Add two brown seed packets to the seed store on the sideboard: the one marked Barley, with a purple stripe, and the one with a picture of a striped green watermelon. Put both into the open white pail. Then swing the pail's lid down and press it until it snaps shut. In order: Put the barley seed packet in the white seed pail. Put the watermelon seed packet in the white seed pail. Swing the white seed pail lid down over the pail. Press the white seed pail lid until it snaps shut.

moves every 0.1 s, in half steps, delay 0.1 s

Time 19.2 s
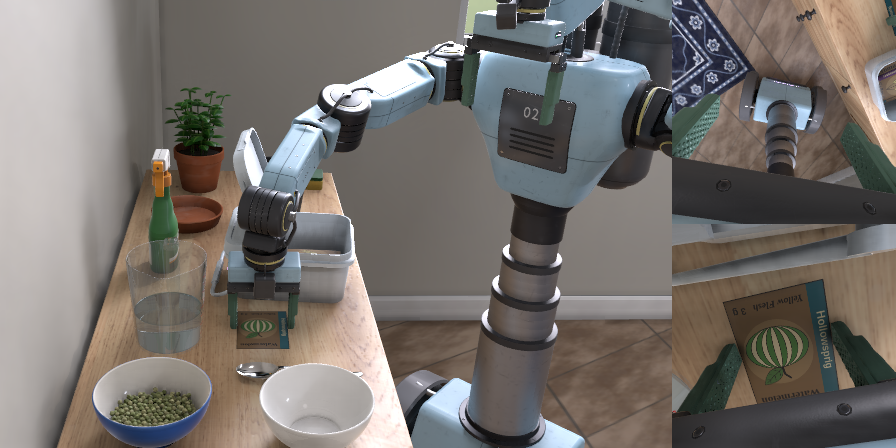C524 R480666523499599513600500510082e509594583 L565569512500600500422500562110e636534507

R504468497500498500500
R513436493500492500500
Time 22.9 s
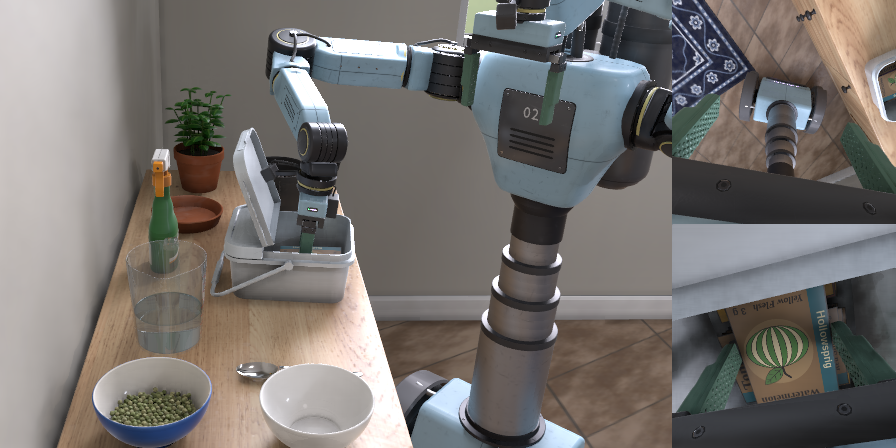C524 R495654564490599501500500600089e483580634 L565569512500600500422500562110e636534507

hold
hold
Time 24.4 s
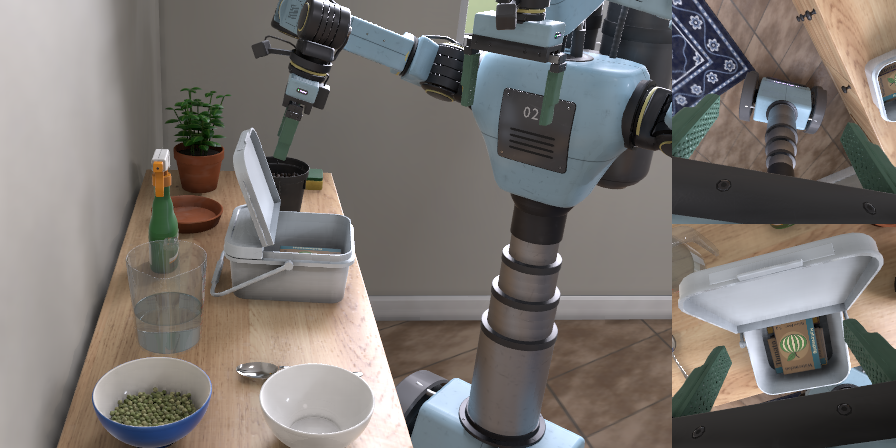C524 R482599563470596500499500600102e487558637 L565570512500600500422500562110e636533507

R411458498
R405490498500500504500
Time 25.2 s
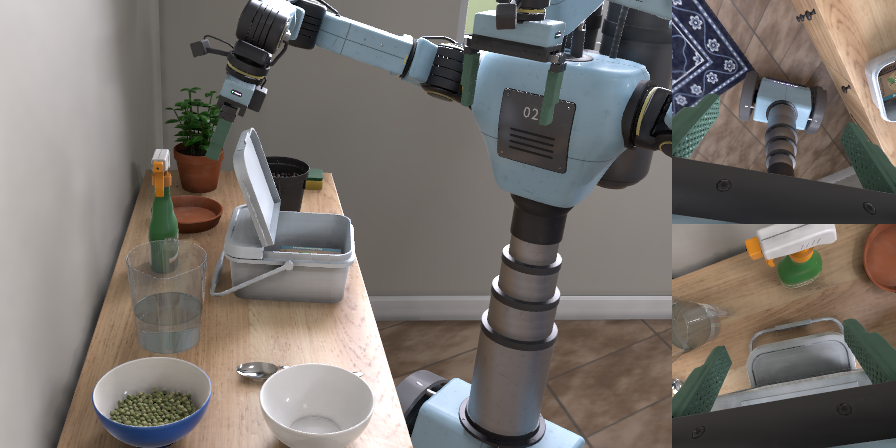C524 R456605564466594500500500600102e486562636 L565569512500600500422500562110e636533507

R498518499
R500506500
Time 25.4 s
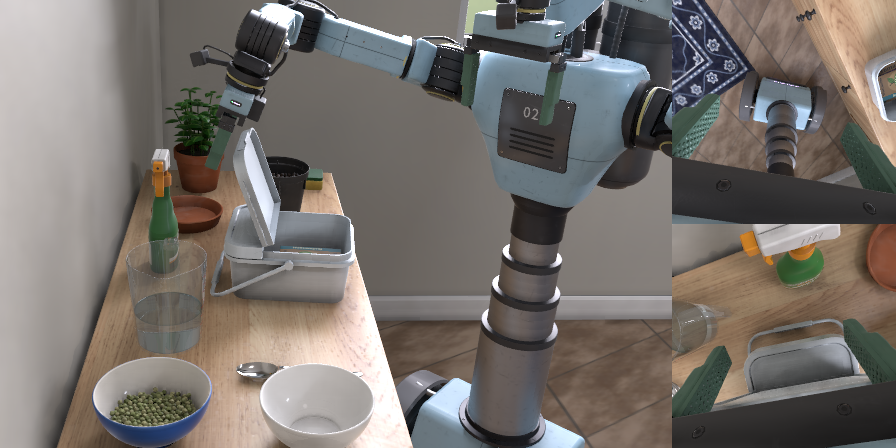C524 R456608564466594500500500600102e486564637 L565569512500600500422500562110e636533507

hold
hold
R515492501
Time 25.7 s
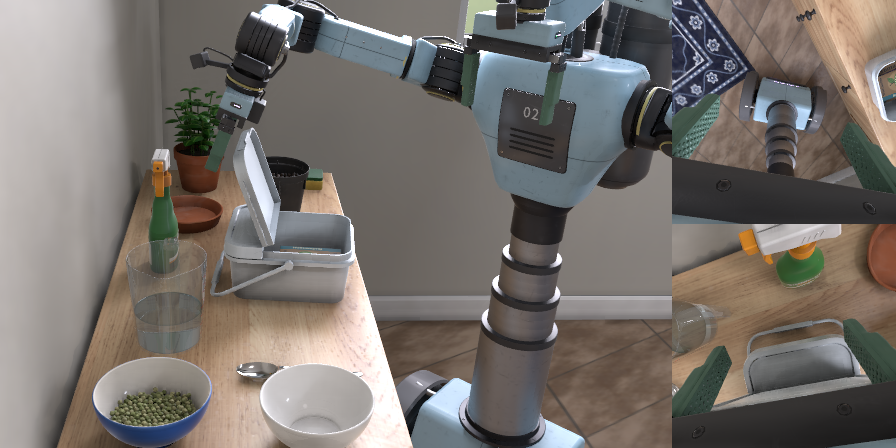C524 R456609564466594500500500600102e486564637 L565569512500600500422500562110e636533507

R536484500
R558480500e504482504
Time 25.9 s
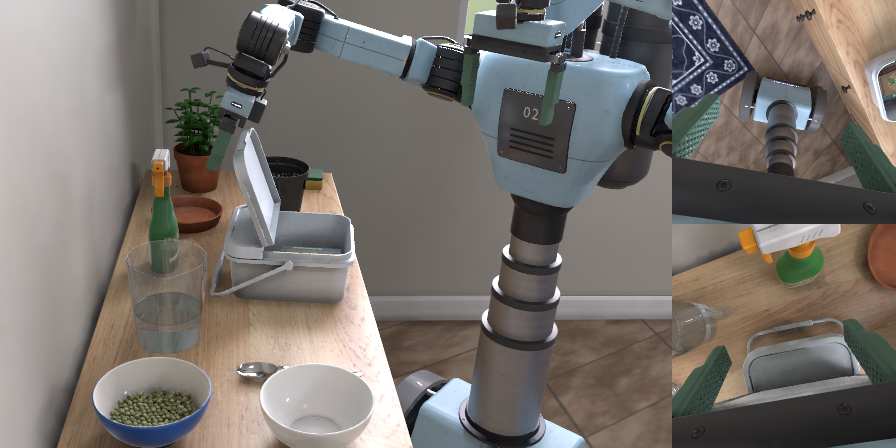C524 R457608564466594500500500600102e486564637 L564570512500600500422500562110e636533507

R575482502e505480503
R586490502e504484500
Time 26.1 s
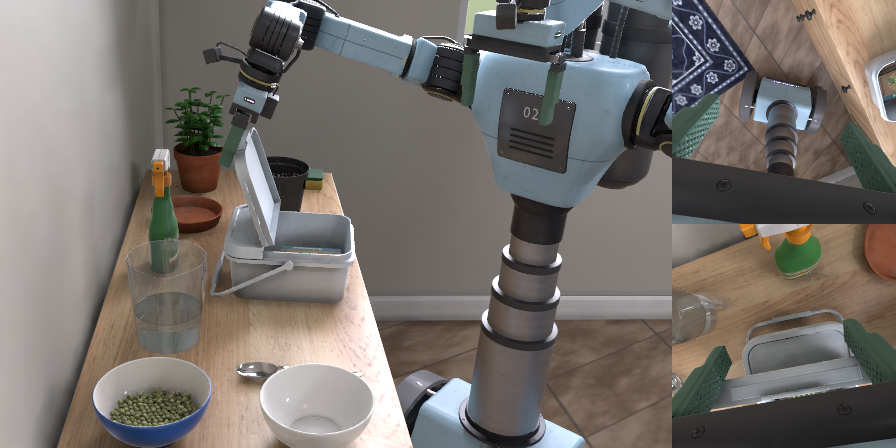C524 R463606563465594500500500600102e486562638 L565569512500600500422500562110e636533507

R590500502
R589510502
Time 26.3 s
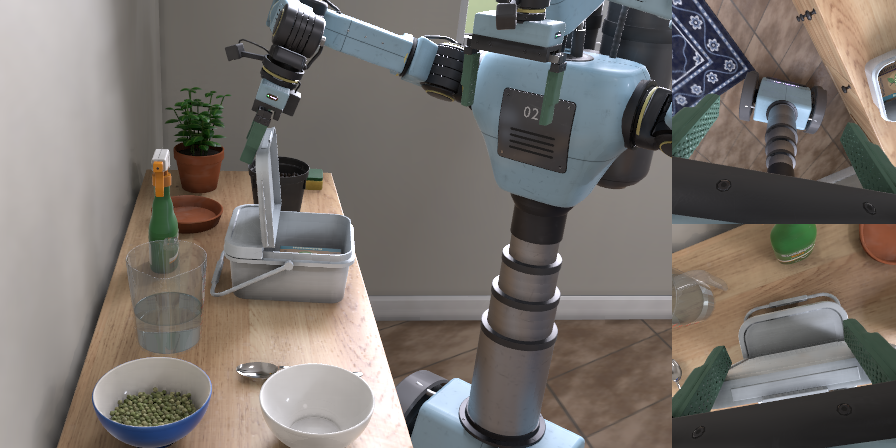C524 R472604564465594500500500600102e487560638 L565569512500600500422500562110e636533507

R587522501502500496500
R584536502500500487500
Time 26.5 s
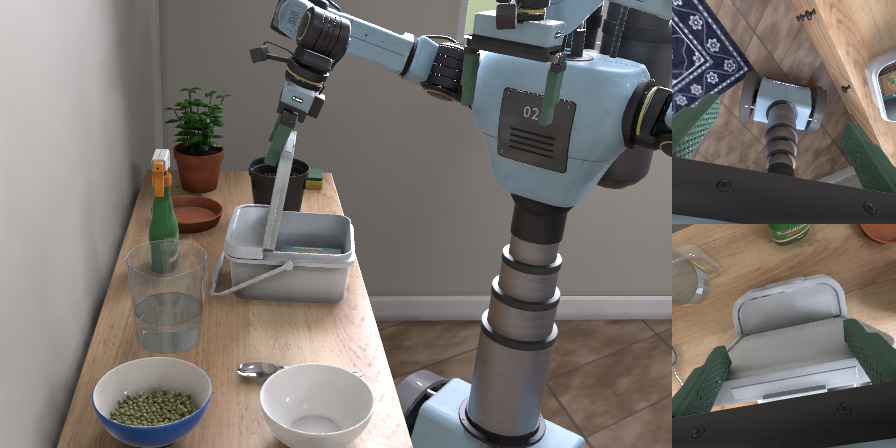C524 R482605564465594500500500600102e487559637 L565570512500600500422500562110e636533507

R580548502501500476500
R572562502502500470500
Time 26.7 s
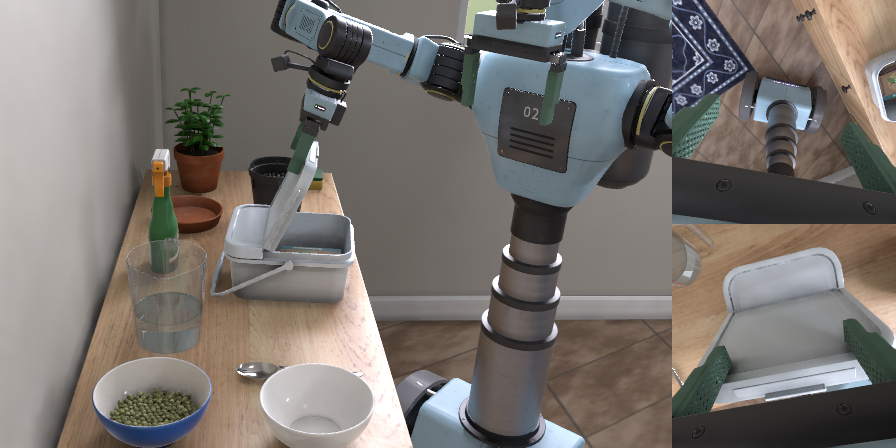C524 R492609564469595500500500600102e487560635 L565570512500600500422500562110e636533507

R563570500501500467500e493530496
R549574500501500467500e492532503
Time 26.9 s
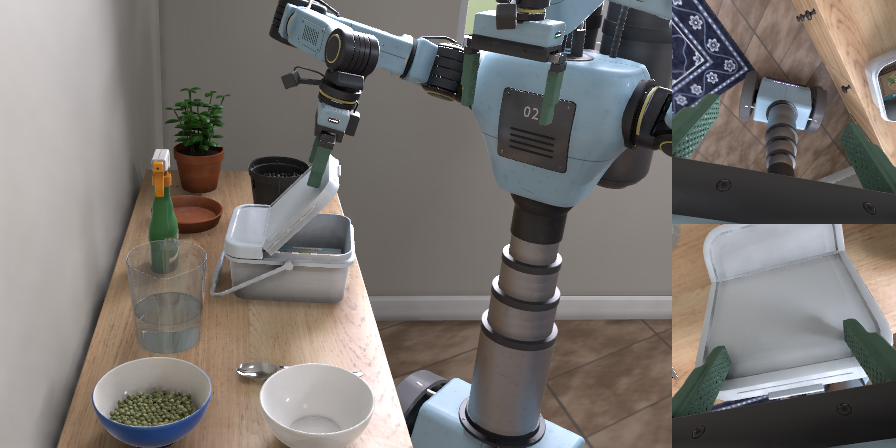C524 R500616564479598500500499600102e486563634 L565569512500600500422500562110e636533507

R537572503499500470500
R523564503500500482500
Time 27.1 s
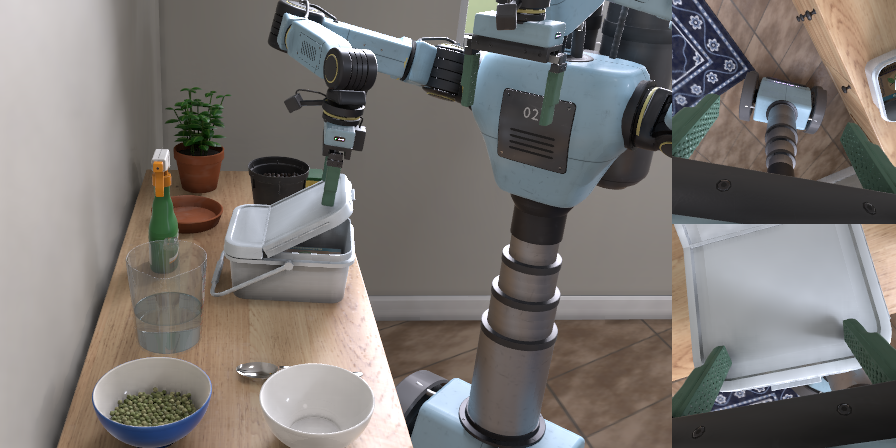C524 R505624564492600501499499600102e485566634 L565570512500600500422500562110e636534507

R513550502499500493500
R507538499
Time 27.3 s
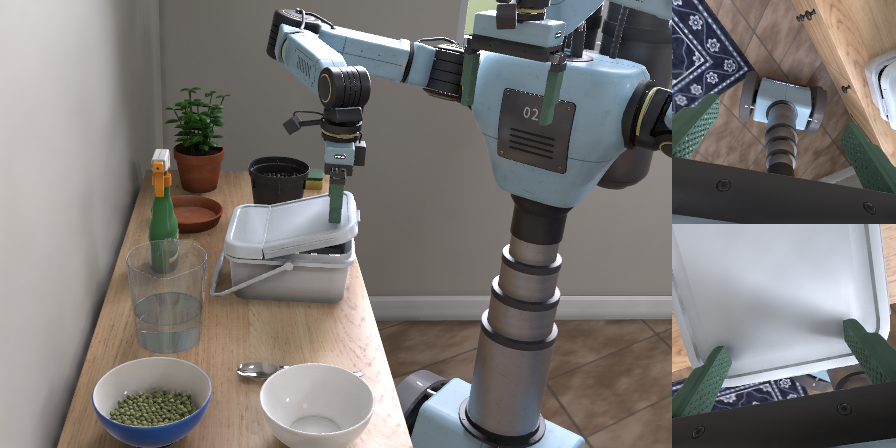C524 R508631564499600501499499600102e484570634 L565569512500600500422500562110e636534507

R504530500
R502524501
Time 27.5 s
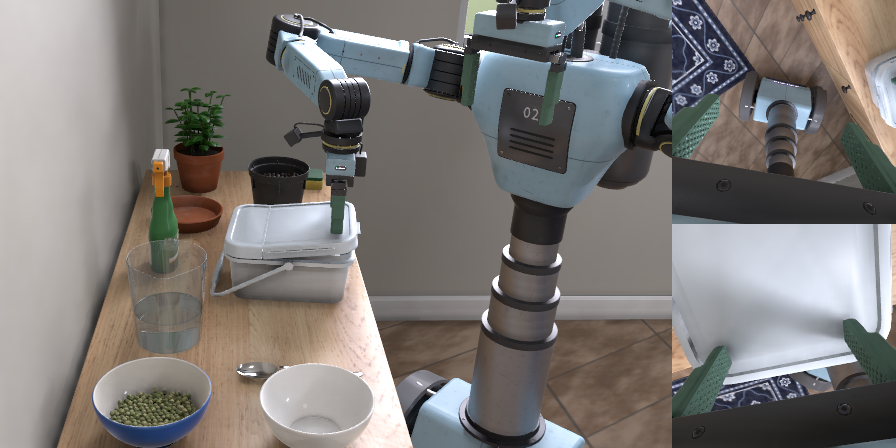C524 R509635564500600500500500600102e484573634 L565569512500600500422500562110e636534507

R500520500
R500518500
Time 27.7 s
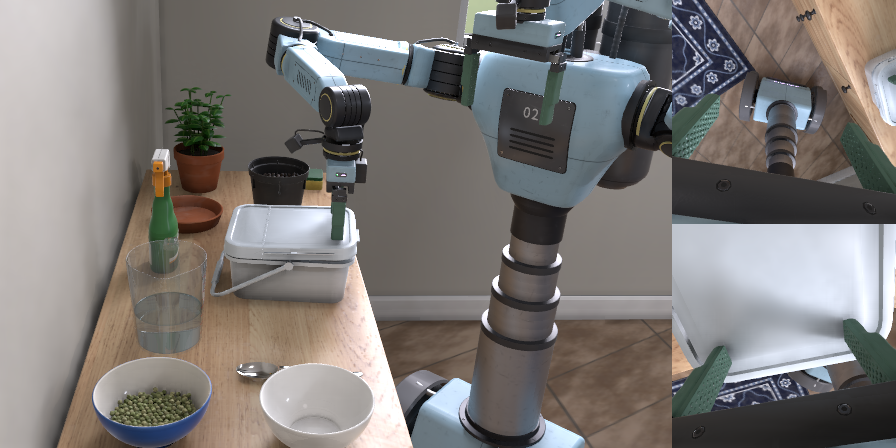C524 R509638564500600500499500600102e484574633 L565569512500600500422500562110e636534507

R500516500
hold
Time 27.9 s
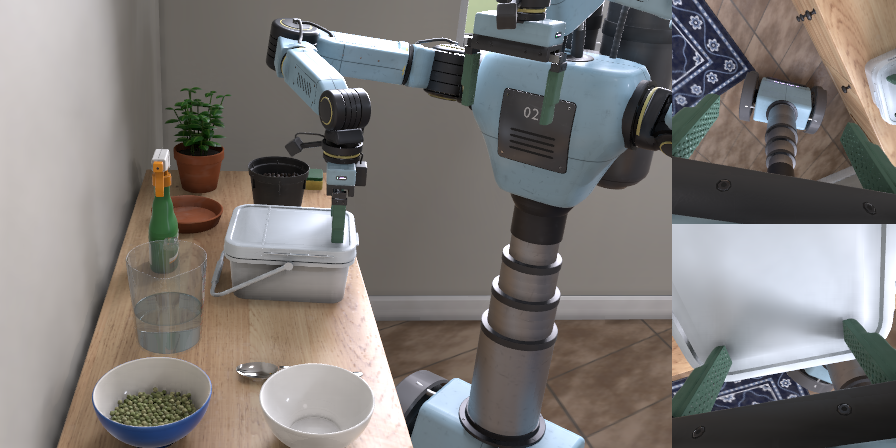C524 R509639564500600499499501600102e484574633 L565569512500600500422500562110e636534507

hold
R497498501
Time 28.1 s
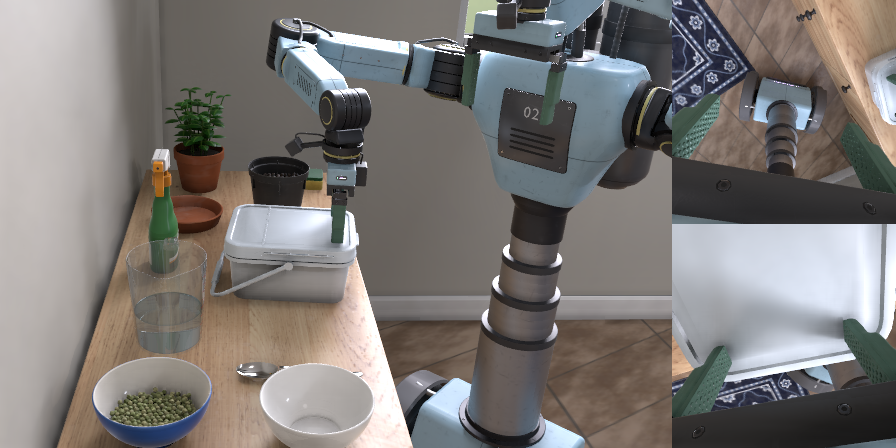C524 R509639564500600500499500600102e484574633 L565569512500600500422500562110e636534507

R500480500
R504450500
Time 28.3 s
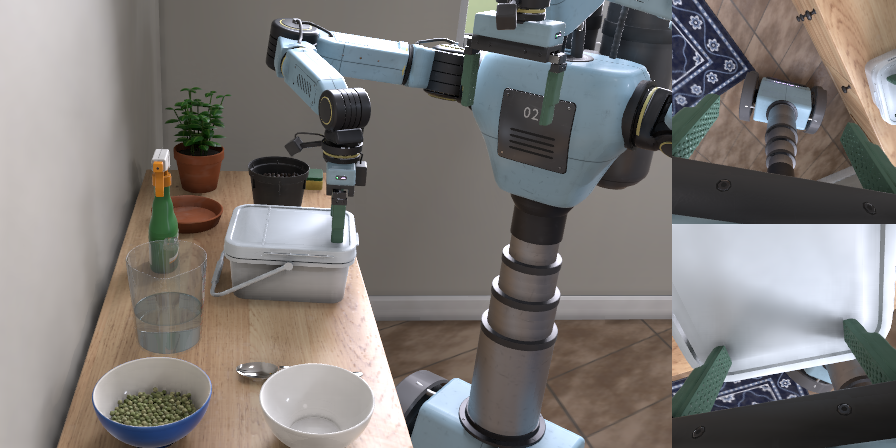C524 R509638564500600500499500600102e484574633 L565570512500600500422500562110e636534507

R512428499
R521422499e508462493
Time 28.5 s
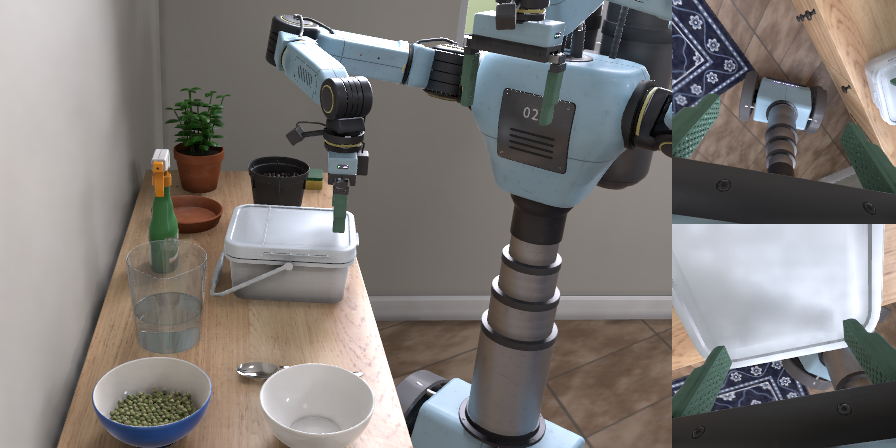C524 R510632564500600500499500600102e484572634 L565570512500600500422500562110e636534507

R526426497e510460489
R523444498e509468491
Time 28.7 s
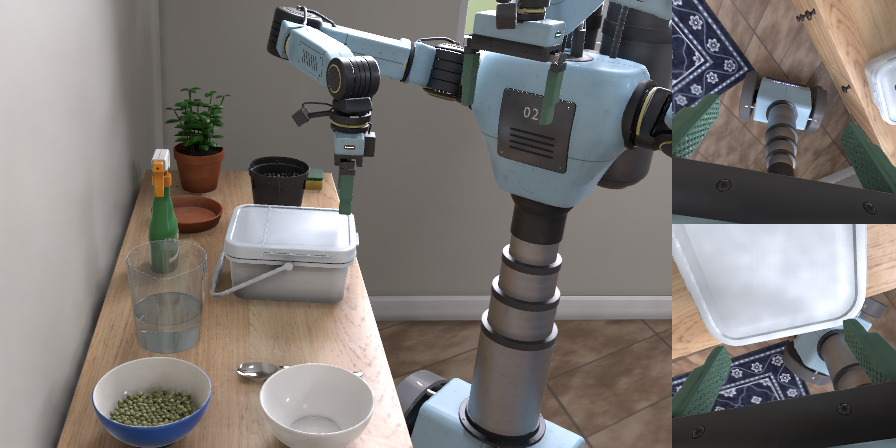C524 R513623564500600500499500600102e485568633 L565569512500600500422500562110e636533507

R518464500
R509482500
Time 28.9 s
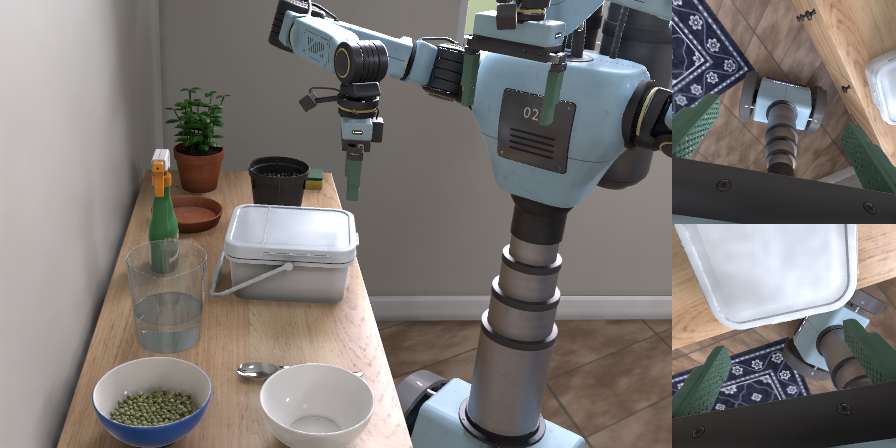C524 R515618564500600500499500600102e486565632 L565570512500600500422500562110e636534507

hold
hold
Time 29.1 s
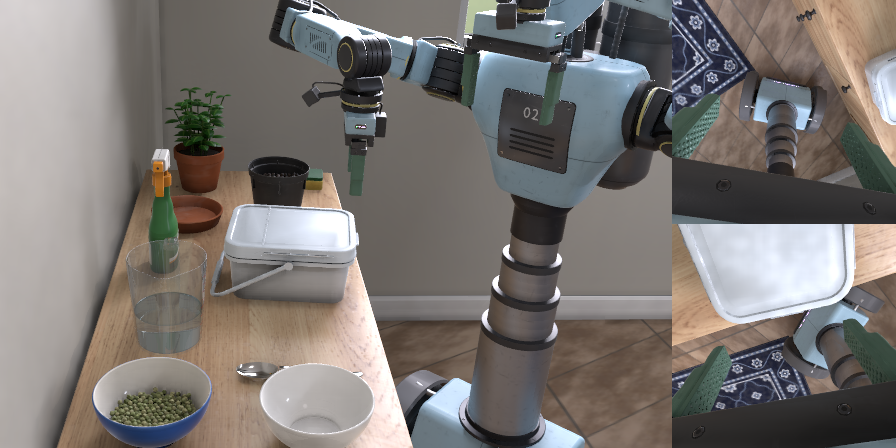C524 R516616564500600500499500600102e486563632 L565569512500600500422500562110e636534507

hold
hold
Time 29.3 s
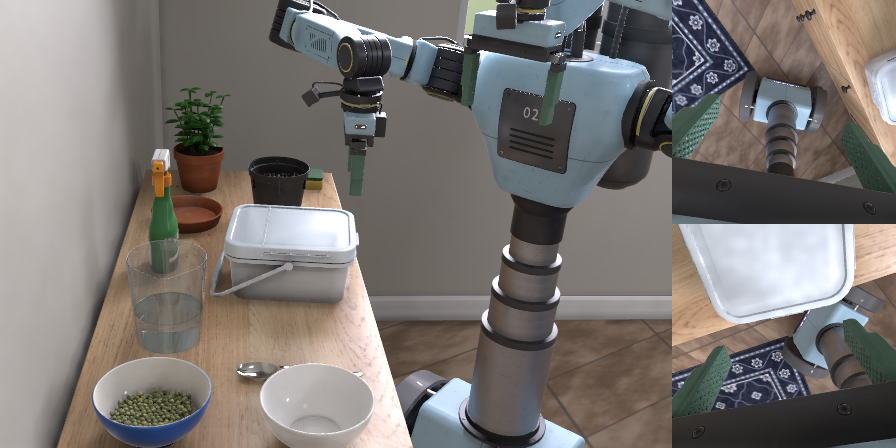C524 R516616564500600500499500600102e486563632 L565569512500600500422500562110e636534507

hold
hold
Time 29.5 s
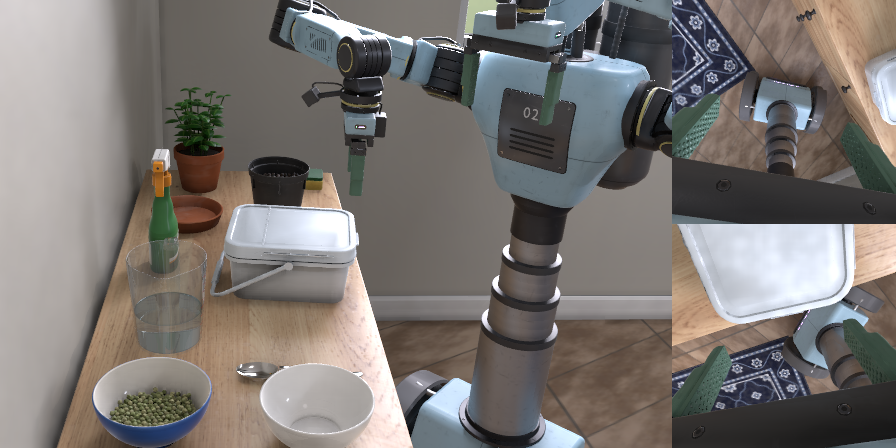C524 R516616564500600500499500600102e486563632 L565569512500600500422500562110e636534507

hold
hold
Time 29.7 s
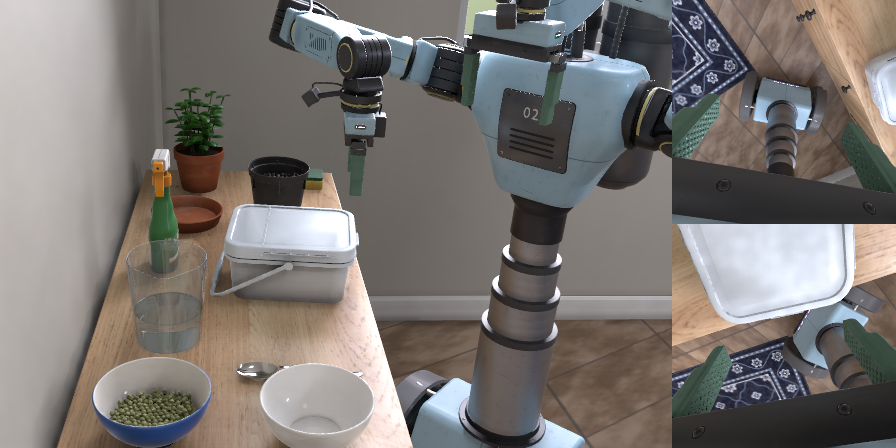C524 R516616564500600500499500600102e486563632 L565569512500600500422500562110e636534507

done
